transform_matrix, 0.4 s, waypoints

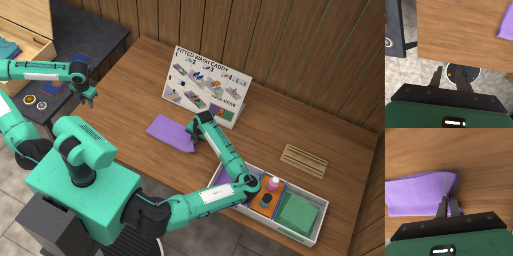R 604 -151 36, -1 17 -99, -1 -99 -17, 8. L 423 311 236, -2 0 -100, 0 -100 0, 33. Base. Camera -264 -488 1562, 51 21 -84, 46 -89 6
right matrix: 1.000 -0.006 -0.008 0.604 -0.004 -0.986 0.168 -0.151 -0.008 -0.168 -0.986 0.036; gripper: 0.008
left matrix: 1.000 -0.005 -0.017 0.423 -0.005 -1.000 -0.003 0.311 -0.017 0.003 -1.000 0.236; gripper: 0.033
base: 0.000 0.000 0.000

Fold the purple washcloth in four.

right matrix: 1.000 0.024 -0.009 0.603 0.024 -1.000 0.003 -0.074 -0.009 -0.003 -1.000 0.094; gripper: 0.005
left matrix: 1.000 -0.005 -0.016 0.422 -0.005 -1.000 -0.004 0.311 -0.016 0.004 -1.000 0.236
